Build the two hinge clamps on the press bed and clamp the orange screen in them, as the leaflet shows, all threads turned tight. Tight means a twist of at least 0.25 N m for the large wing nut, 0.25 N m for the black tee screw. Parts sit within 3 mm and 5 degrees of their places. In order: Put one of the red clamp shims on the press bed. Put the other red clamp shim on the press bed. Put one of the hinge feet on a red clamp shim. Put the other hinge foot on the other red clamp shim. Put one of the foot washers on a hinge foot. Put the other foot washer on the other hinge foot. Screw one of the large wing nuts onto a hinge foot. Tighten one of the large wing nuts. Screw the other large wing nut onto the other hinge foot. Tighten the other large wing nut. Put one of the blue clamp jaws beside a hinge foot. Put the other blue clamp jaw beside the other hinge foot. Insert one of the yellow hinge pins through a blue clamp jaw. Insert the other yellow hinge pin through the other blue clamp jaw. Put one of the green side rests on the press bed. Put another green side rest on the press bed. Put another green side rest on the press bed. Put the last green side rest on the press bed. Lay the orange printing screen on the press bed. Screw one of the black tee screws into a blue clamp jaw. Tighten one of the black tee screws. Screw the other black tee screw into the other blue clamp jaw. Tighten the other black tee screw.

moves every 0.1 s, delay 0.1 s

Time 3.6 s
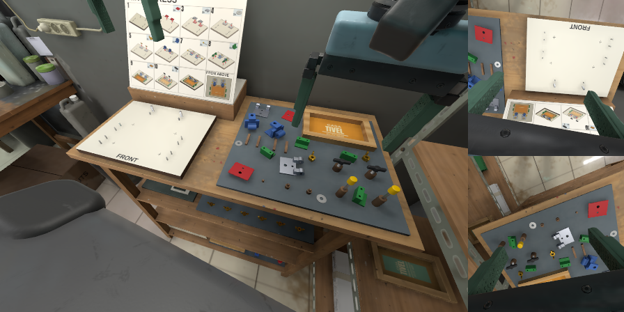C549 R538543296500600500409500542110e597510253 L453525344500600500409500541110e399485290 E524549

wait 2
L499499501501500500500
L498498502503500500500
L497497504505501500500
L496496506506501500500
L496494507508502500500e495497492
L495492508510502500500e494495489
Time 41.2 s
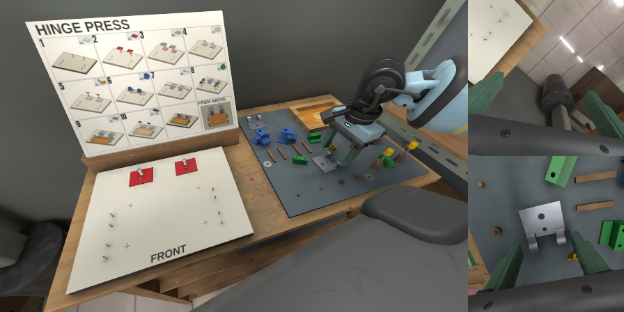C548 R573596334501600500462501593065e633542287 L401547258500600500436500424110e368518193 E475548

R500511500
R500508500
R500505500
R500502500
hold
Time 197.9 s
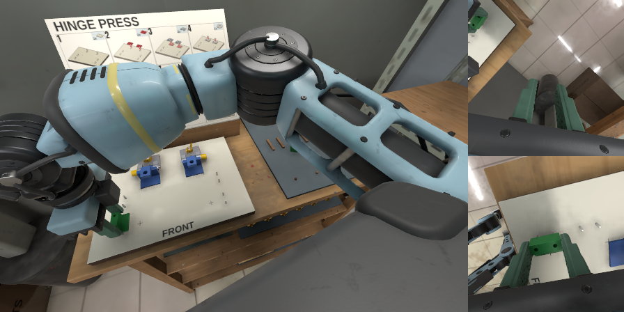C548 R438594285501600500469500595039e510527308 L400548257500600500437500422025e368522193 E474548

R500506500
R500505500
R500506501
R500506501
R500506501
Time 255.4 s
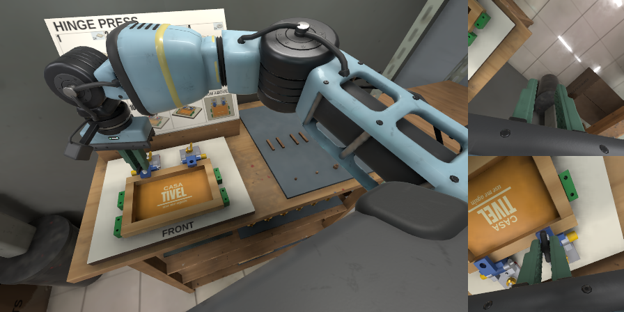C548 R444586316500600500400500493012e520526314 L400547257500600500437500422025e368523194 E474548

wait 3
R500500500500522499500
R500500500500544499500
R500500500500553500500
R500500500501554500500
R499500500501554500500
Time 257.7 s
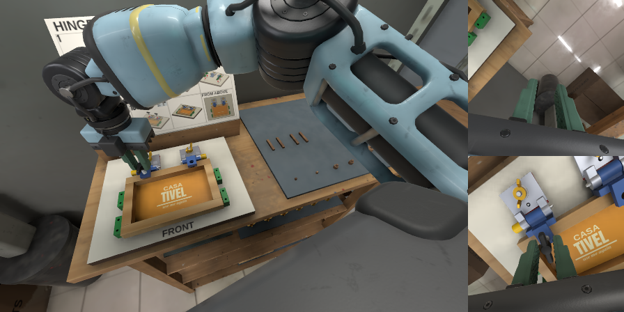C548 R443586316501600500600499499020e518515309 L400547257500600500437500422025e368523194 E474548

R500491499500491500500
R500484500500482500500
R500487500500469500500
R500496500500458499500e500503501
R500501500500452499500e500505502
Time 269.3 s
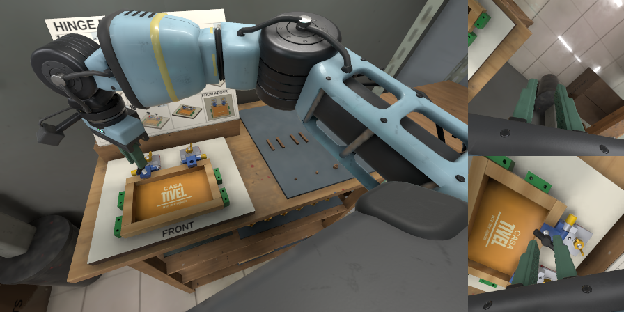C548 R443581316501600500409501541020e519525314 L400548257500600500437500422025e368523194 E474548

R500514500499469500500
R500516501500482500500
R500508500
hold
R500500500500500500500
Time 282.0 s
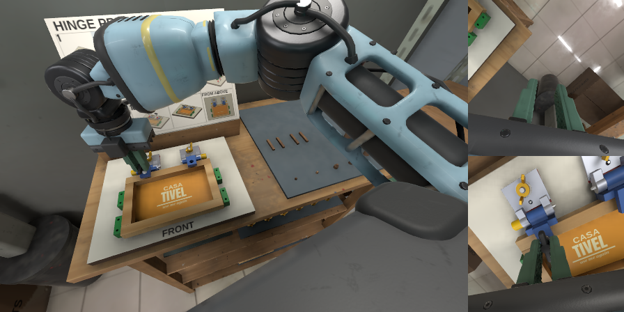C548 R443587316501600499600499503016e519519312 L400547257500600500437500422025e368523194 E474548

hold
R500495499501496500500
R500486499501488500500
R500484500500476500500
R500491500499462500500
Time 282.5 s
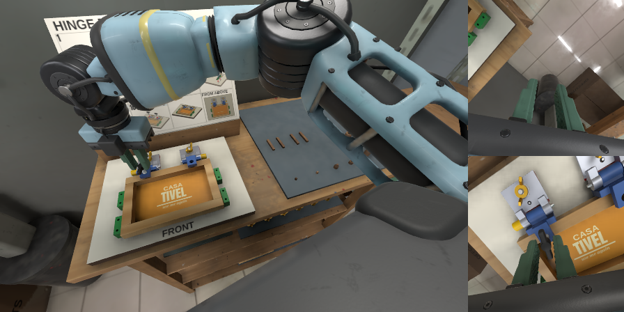C548 R443584316501600500600499506020e519518311 L400547257500600500437500422025e368523194 E474548

R500499500499453500500
R500501500500451500500
R500500500500451500500
R500500500500450500500
R500500501500451500500
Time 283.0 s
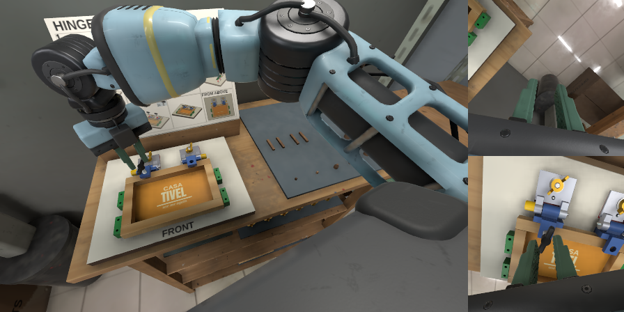C548 R443582316501600500563500577020e519521313 L400547257500600500437500422025e368523194 E474548

R500501500500451500500
R500500500500451500500
R500500500500450500500e500503501
R500500500499450500500
R500500500499451500500
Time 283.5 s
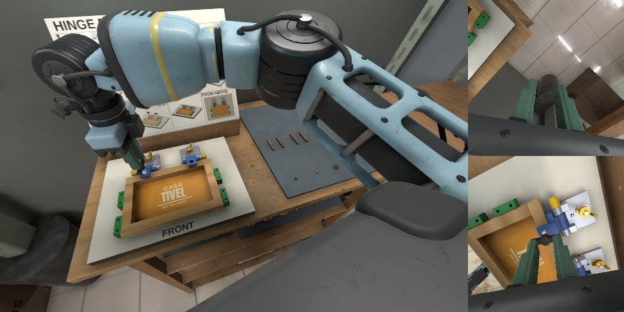C548 R443582316501600500476500597020e519524314 L400547257500600500437500422025e368523194 E474548

R500501500500451500500
R500500499500450500500
R500500499500451500500
R500500500500451500500
R500505500500457500500
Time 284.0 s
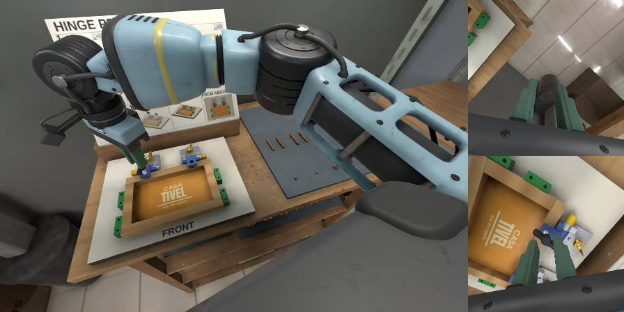C548 R443582316501600500408501540020e519527314 L400548257500600500437500422025e368523194 E474548

R500514500500469500500
R500516500499482500500e499505501
R500508501500493500500e499501500
hold
R500500499500500500500
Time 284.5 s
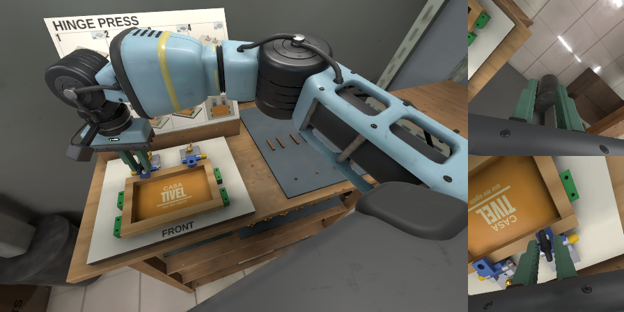C548 R443587316501600500400501492020e519530315 L400547257500600500437500422025e368523194 E474548

hold
R500500500500500500480
hold
hold
hold
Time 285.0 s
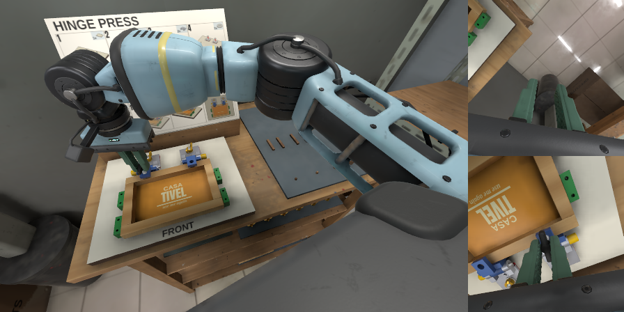C548 R443587316501600500400501491012e519530315 L400547257500600500437500422025e368523194 E474548

R500500500500512500500
R500500500500534500500
R500500500500549500500
R500500500500554500500
R500500500500554500500
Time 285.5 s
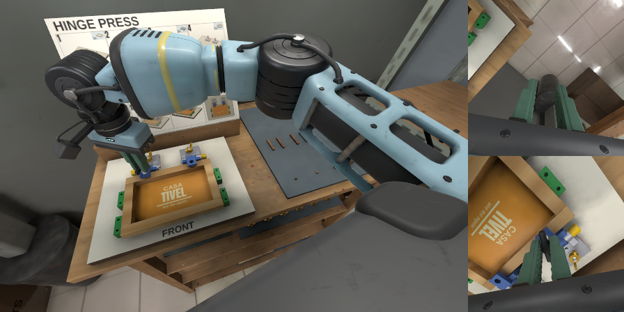C548 R443587316501600500406501533012e519529315 L400547257500600500437500422025e368523194 E474548

R500500500500554500500
R500500500500555500500e500492498 Le500500500
R500500500500555500500
R500500501501555500500
R500500501501555499500
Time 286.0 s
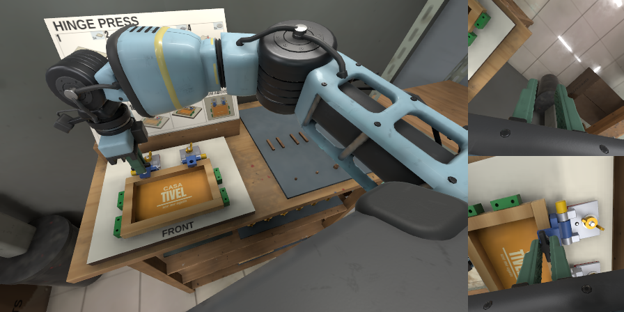C548 R443587316501600499478501598012e519526314 L400547257500600500437500422025e368523194 E474548

R500500501500554499500
R500500501500554500500
R500500501501554500500
R500500501501555500500
R500500501501555500500e499491497
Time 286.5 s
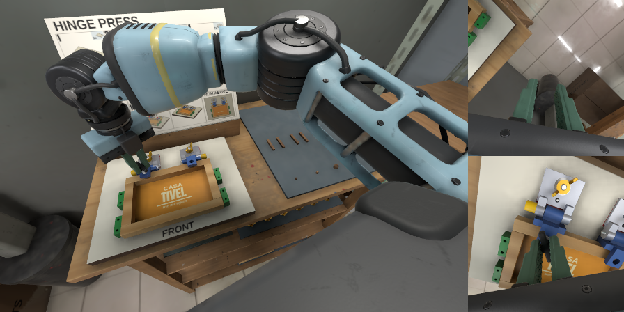C548 R443587316501600499571500571012e519524314 L400547257500600500437500422025e368523194 E474548

R500500501501555500500
R500500501501543500510
R500500501500521500508
hold
hold
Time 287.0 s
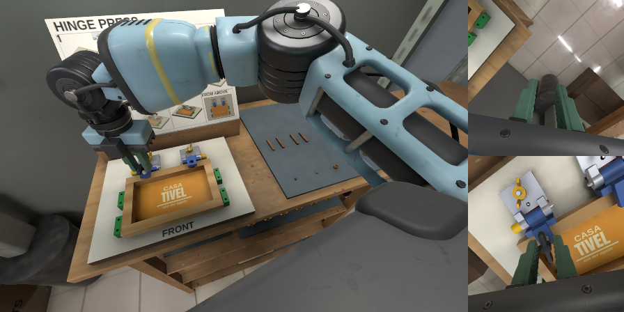C548 R443587316501600500600499499020e519521313 L400547257500600500437500422025e368523194 E474548

R500495499500495500500
R500486499500488500500
R500484500500476500500
R500491500500462500500
R500499500500454500500
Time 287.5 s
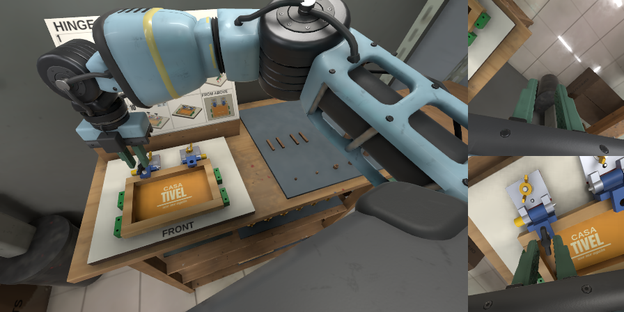C548 R443583316500600500599500517020e519520312 L400547257500600500437500422025e368523194 E474548

R500501500500451500500
R500500500500450500500e501503501
R500500500500451500500
R500500500500451500500
R500501500500451500500
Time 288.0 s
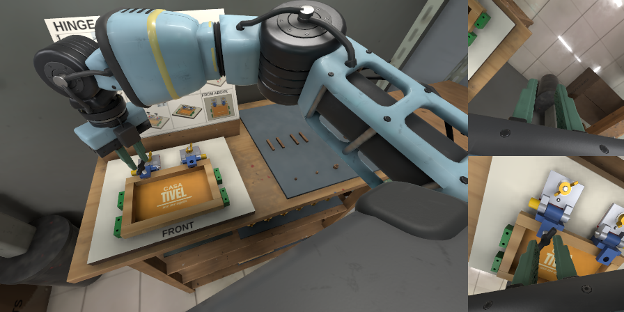C548 R443582316501600500549500587020e519522313 L400547257500600500437500422025e368523194 E474548

R500500500500450500500
R500500500500450500500
R500500500500451500500
R500500500500451500500
R500500500500451500500
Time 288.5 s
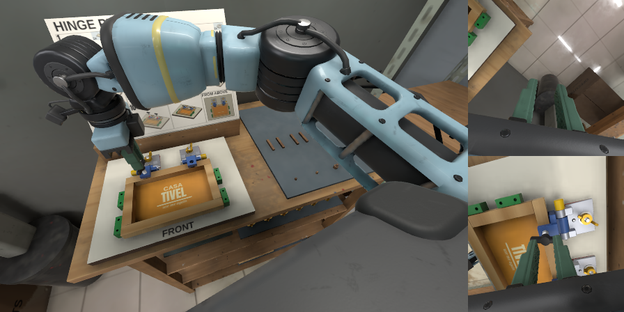C548 R443582316501600500460500592020e519526314 L400547257500600500437500422025e368523194 E474548

R500500500500451500500
R500500500499451500500e501501500
R500500500499451500500
R500505500500457500500
R500514500500469500500
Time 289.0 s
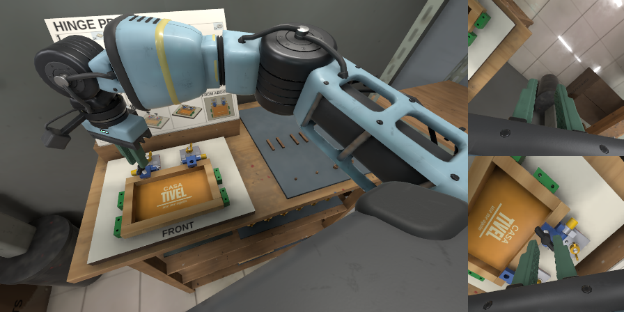C548 R443582316501600499403501525020e520527315 L400547257500600500437500422025e368523194 E474548

R500515500500482500500
R500509500500492500500
hold
hold
hold
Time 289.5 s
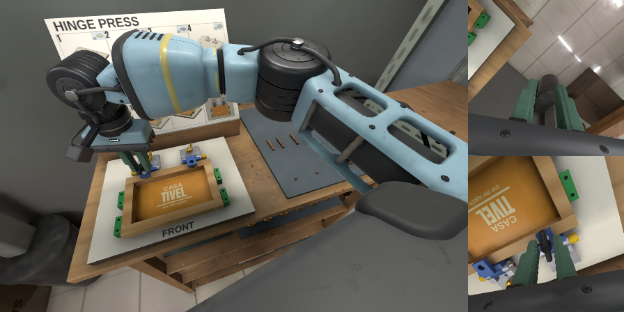C548 R443587316501600500400501493020e519531315 L400547257500600500437500422025e368523194 E474548

R500500500500500500480
hold
hold
hold
R500500500500513500500
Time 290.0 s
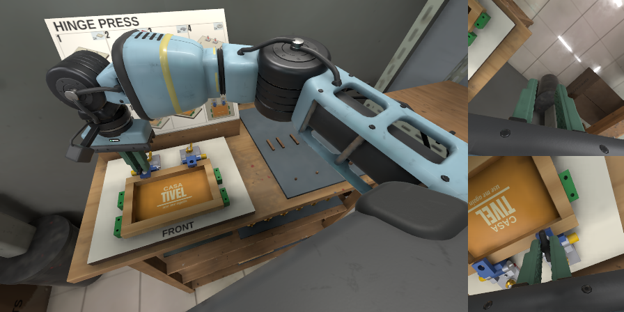C548 R443587316501600500400501493012e519531315 L400547257500600500437500422025e368523194 E474548

R500500500500534500500
R500500500500549500500
R500500500500555500500
R500500500500555500500
R500500500500555500500e499493499
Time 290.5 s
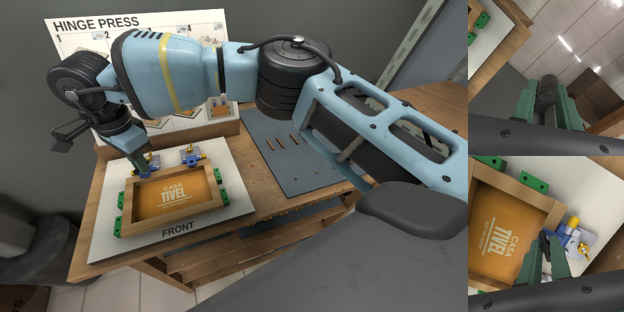C548 R443587316501600499421501562012e519530315 L400547257500600500437500422025e368523194 E474548

R500500500500556500500
R499500500501555500500
R499500501501555499500
R499500501500555500500
R500500501500555500500
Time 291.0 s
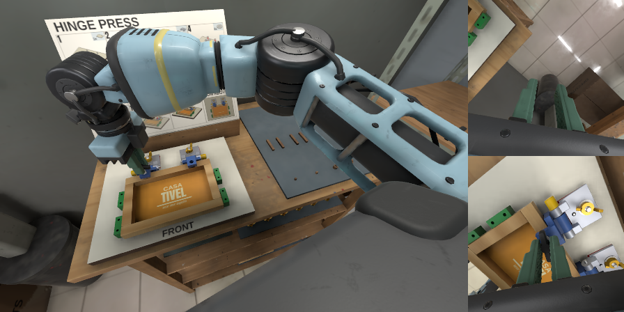C548 R443587316501600499512500599012e519527314 L400548257500600500437500422025e368523194 E474548

R500500501501555500500
R500500501501555500500e500489497
R500500501501555500500
R500500501501555499500
R500500502500555500500
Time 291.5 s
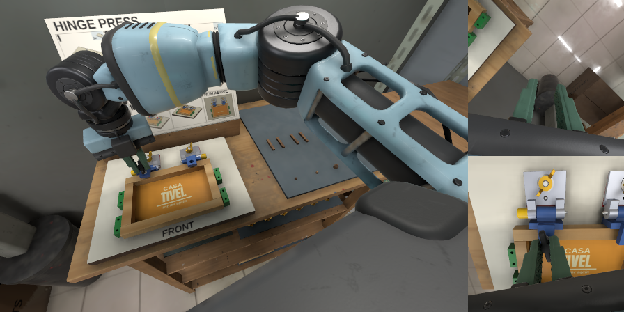C548 R443587316501600500591500542012e519523313 L400547257500600500437500422025e368523194 E474548

R500500502500556500500
R500500502501556500500
R500500501501550500500
R500500501500539500500
R500500501500531500500
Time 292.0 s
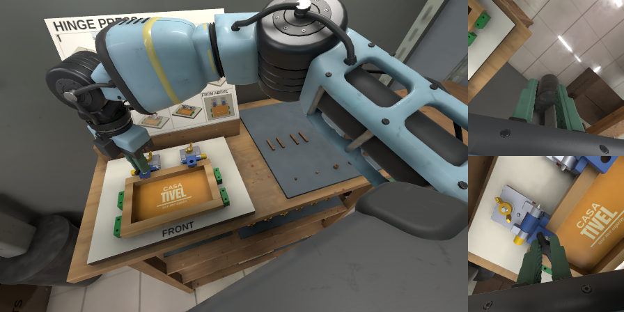C548 R443587316501600500587499450012e519520312 L400547257500600500437500422025e368523194 E474548

R500500501500529500500
R500500501500523500500
R500500501500512500500
hold
hold
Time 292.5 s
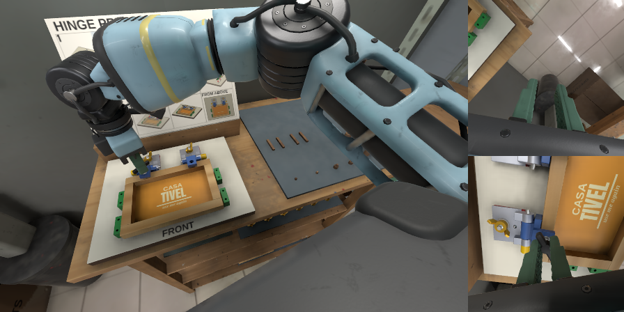C548 R443587316501600500564499423012e518519311 L400547257500600500437500422025e368523194 E474548

R500500501500502500510
R500500501500501500508
hold
hold
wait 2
R500488500
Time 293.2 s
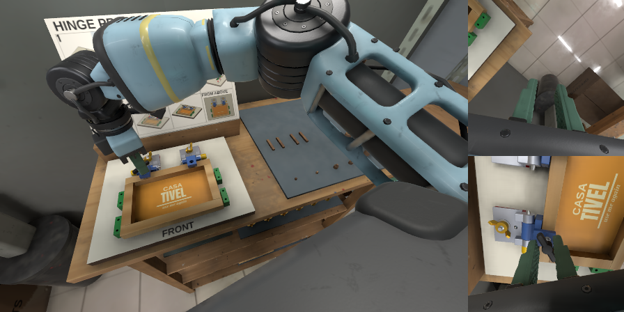C548 R443587316501600500563499422020e518519311 L400547257500600500437500422025e368523194 E474548

R501477500
R509480503501501500500
R519491506500502500500
R535494511500502500500
R548492515500503500500e546484515
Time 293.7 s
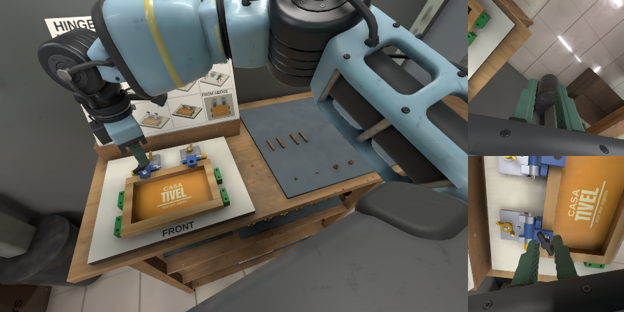C548 R447580318501600500562500421020e523514312 L400547257500600500437500422025e368523194 E474548

R557492518500504500500e554483514
R561495518500504499500
R561499519499504499500
R562502519499504499503
R562503519500504500500
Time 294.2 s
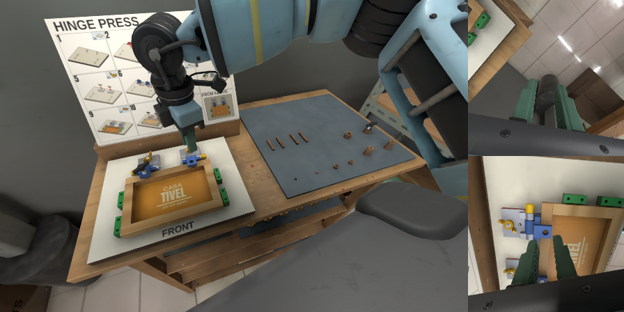C548 R477577326501600500557500418020e551508320 L400547257500600500437500422025e368523194 E474548

R562503519500504500500
R561503519500504499500
R561503519500504499500
R561503519500503499500e555518491
R562503519500503499500
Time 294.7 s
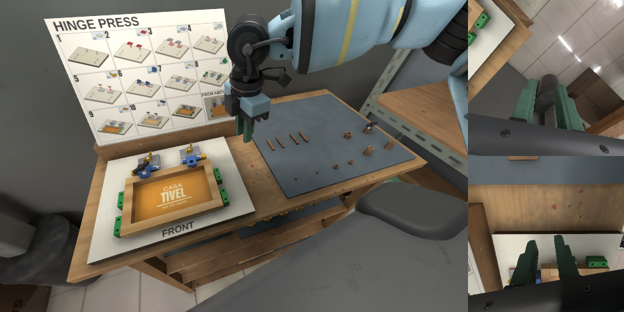C548 R510579336500600500550500414023e583512319 L400547257500600500437500422025e368523194 E474548

R562503519500504500500e551526485
R561502519500504500500e547525482
R561503519500504499500
R561503519500504499503
R561503519500504499500
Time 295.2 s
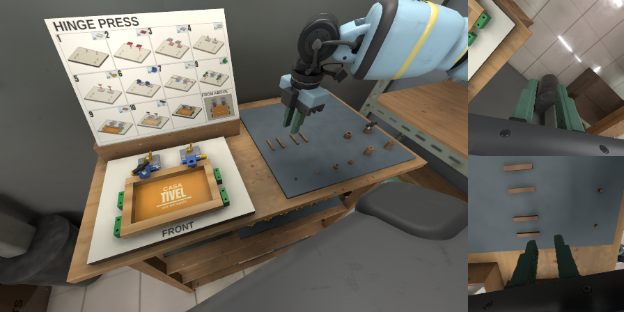C548 R543580346500600500544500410023e610524310 L400547257500600500437500422025e368523194 E474548

R560503519500504499500
R560503519500504500500
R561502519500504500500
R561502519500504499500
R559503518500504499500
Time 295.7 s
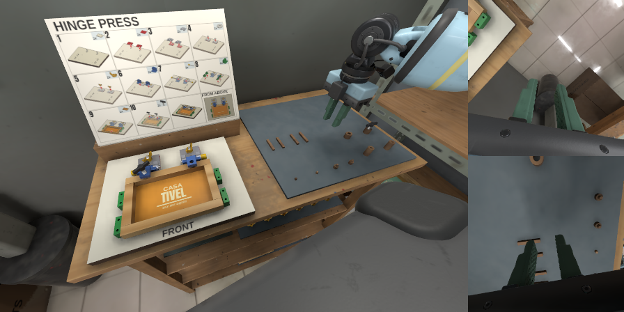C548 R576582356500600499538499407026e625534298 L400547257500600500437500422025e368523194 E474548

R554505517500504499500
R550506516500504499500
R543508514
R538509512501502500500
R534509511501502500500
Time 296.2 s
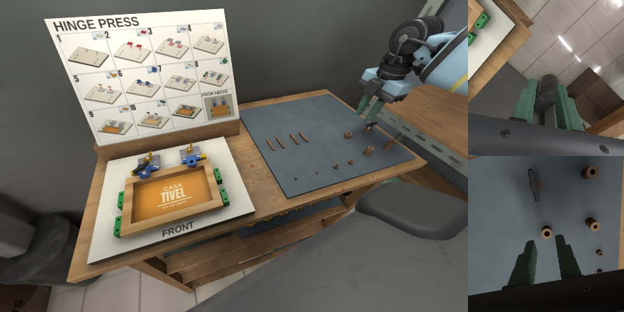C548 R604585365501600498532498405026e629538294 L400547257500600500437500422025e368523194 E474548

R531508510501502499500
R524506508500502499500
R515504505
R507502503
hold
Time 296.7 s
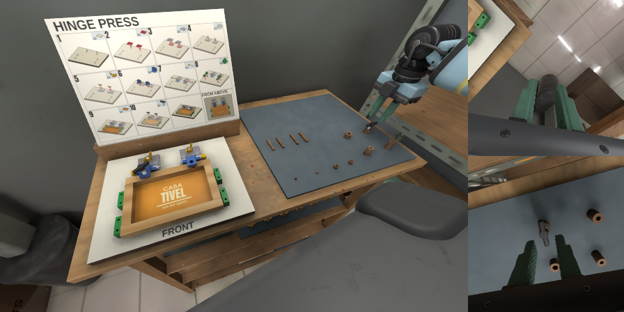C548 R618589369501600499528498404026e629539294 L400547257500600500437500422025e368523194 E474548

hold
hold
R500504500
R500508501
R500512501501500501500
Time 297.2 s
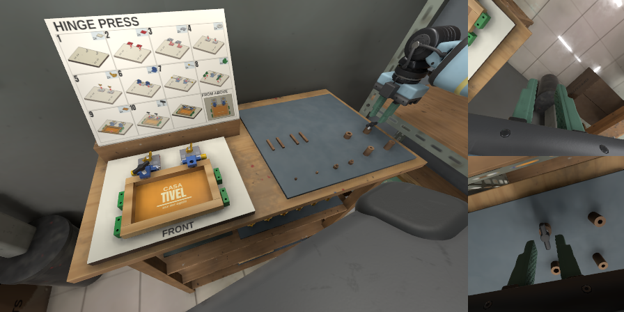C548 R619590369501600499528499404026e629539294 L400547257500600500437500422025e368523194 E474548

R499513501
R500512500
R500510500
R500508500
R500505500
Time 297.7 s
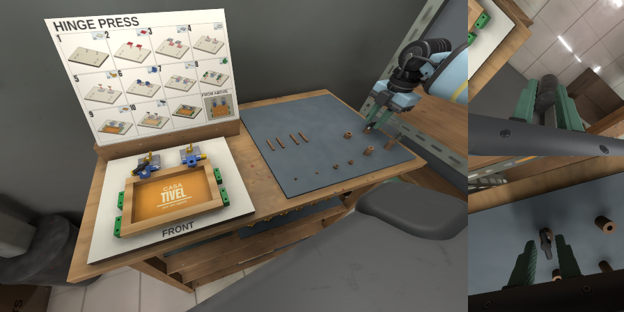C548 R619596369500600500528500404026e629540294 L400547257500600500437500422025e368523194 E474548

R500503500
hold
hold
hold
R500499500500500500474
hold
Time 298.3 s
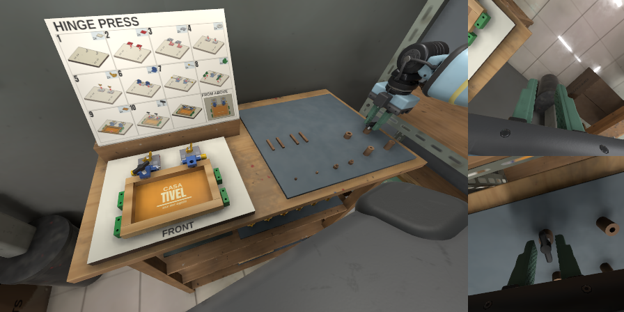C548 R619597369500600500528500404026e629540294 L400547257500600500437500422025e368523194 E474548

hold
hold
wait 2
R500492500
R500483500
R500479500
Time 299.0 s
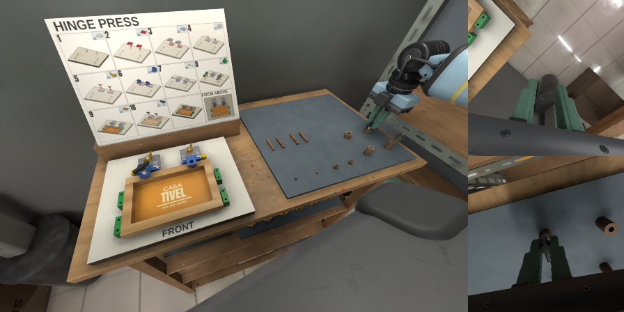C548 R619596369500600500528500404012e629540294 L400547257500600500437500422025e368523194 E474548

R498480500500499500500
R491485498500494500500
R482490494500487499500
R468489490500477499500
R455487486499467500500
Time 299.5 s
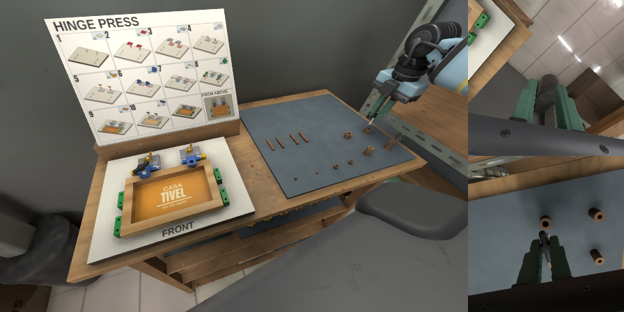C548 R615587368500600500537500407012e629539293 L400547257500600500437500422025e368523194 E474548

R446488483499461500500e497493503 Le500501500
R442491482500459500500e495492506
R441494482500458501500e492492509
R440497481499457500500e489492513
R440497481499458500500e485489516
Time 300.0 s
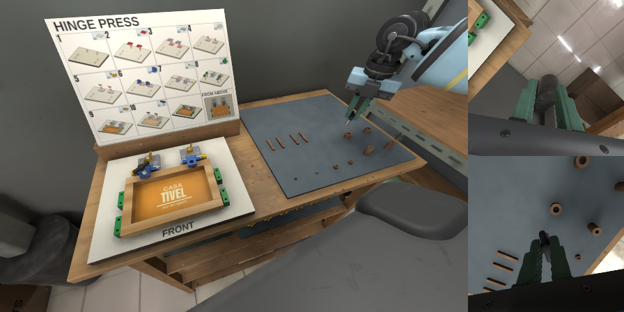C548 R587582360501600500589499454012e628536296 L400547257500600500437500422025e368523194 E474548

R440497481499457500500e482487518
R440497482500457501500e478486520
R439497482500457501500
R441498482499458500500
R441498482499458500500
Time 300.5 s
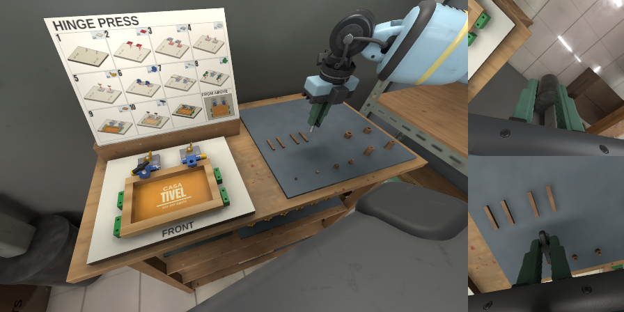C548 R555579350501600500595499532012e617529306 L400547257500600500437500422025e368523194 E474548

R440497482500457501500
R440497481500457501500e460486521
R440497481500457500500e455485520
R440497482500457500500e451490519
R440497482500457500500e450493516
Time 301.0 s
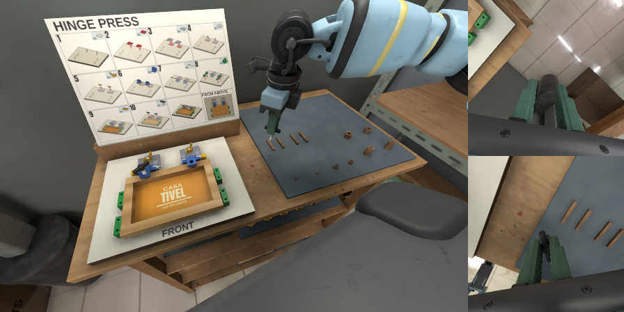C548 R523578340501600500543499590012e595522318 L400547257500600500437500422025e368523194 E474548

R441497482500458500500e448495513
R443498482500459501500e448495509
R446500483499461501500
R453503486500466500500
R459505488500471500500
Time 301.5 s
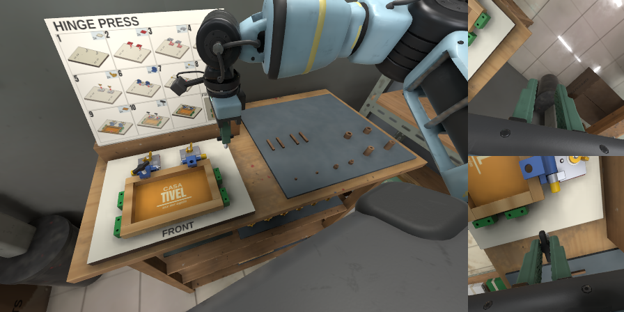C548 R492577331501600500467501594012e568519324 L400547257500600500437500422025e368523194 E474548

R464507489500474501500
R468507490500477501500
R477506493500484500500
R485504495500489500500
R493501498
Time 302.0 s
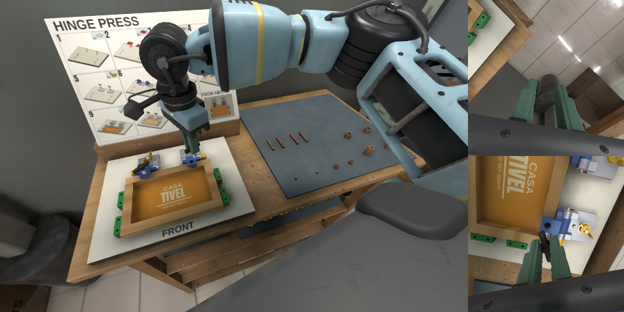C548 R473580325501600500429501571012e549523324 L400547257500600500437500422025e368523194 E474548

hold
R500500500
hold
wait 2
R500500500500499500500
R500502501
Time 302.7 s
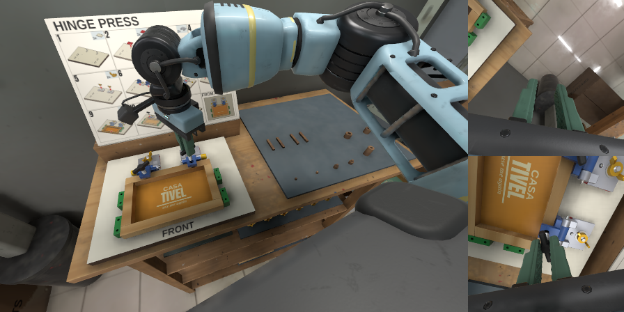C548 R472581325501600500426501567012e548523324 L400547257500600500437500422025e368523194 E474548

R500504501500499500500
R500504500
R500504500500499500500
R500504500
R500504500
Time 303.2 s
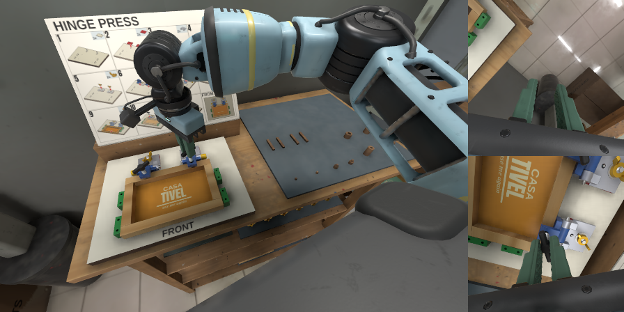C548 R471583325501600500425501566012e548524324 L400547257500600500437500422025e368523194 E474548

R500504500
R501505500
R501505500
R500504500
R500503500
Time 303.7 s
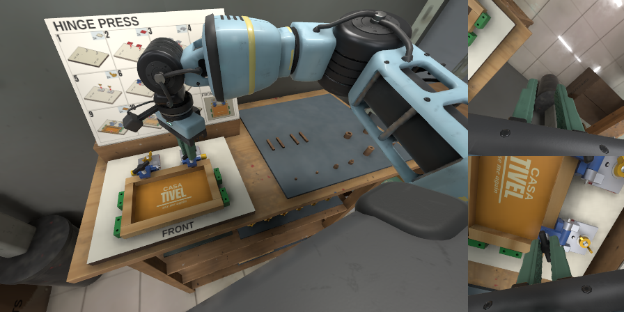C548 R472585325501600500425501566012e548525325 L400547257500600500437500422025e368523194 E474548

R500500500
hold
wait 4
R499500500500522500500
R499500500500545500500
R499500501500554500500
